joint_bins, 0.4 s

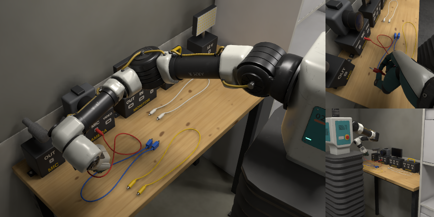R joints -6 69 87 -132 108 19, 256 -578 103, 17 -52 -84, -94 16 -29, 2, tips 18 33 106, 19 55 108, 7 45 63, -10 43 56, -22 42 50. Torso joints 450. Base. Camera 710 13 1018, -60 -41 -69, -57 82 1

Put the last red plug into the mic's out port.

129 128 127 127 128 127 0 128 128 128 128 128 128 128 128 128 128 128 128 128 128 128 128 129 127 130
